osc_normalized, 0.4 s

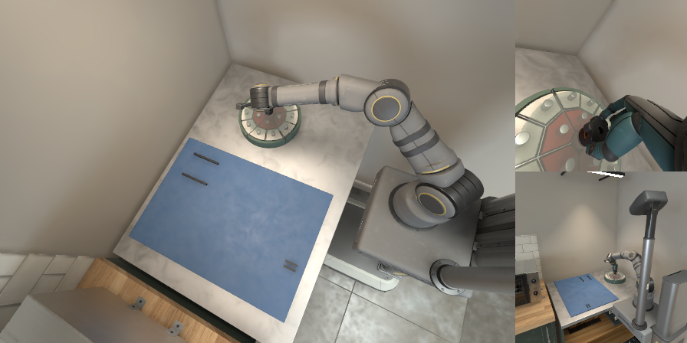R 614 -154 103, 1 0 -100, 26 -97 0, 21, tips 8 16 104, 16 60 105, 5 38 53. Base. Camera 342 320 855, 24 -28 -93, -90 -43 -10

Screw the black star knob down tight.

[0.005, -0.001, 0.021, 0.000, 0.000, 0.000, 0.45, -0.074, -0.197, 0.063, -0.002, 0.185, 0.072, 0.000, 0.000, 0.000, 0.000, 0.000, 0.000]
